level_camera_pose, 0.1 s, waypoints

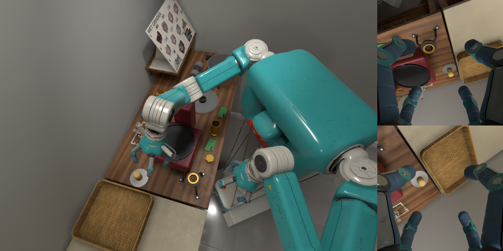R -158 624 245, -27 92 -30, -96 -27 3, 79, tips 0 -46 123, 46 0 123, 0 46 123, -46 0 123. L 117 665 179, -27 96 2, 18 7 -98, 79, tips 0 47 123, 46 0 123, 0 -46 123, -46 0 123. Base. Camera 1885, -5 85 52, 100 5 0
R460656311473592470404473503079t500500500i500500500m500500500r500500500 L529666295473596502518507402079t500500500i500500500m500500500r500500500 B500500500

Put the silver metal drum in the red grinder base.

R461656311473592470404473503079 L529666295473596502519508402079t500499500 B499505436
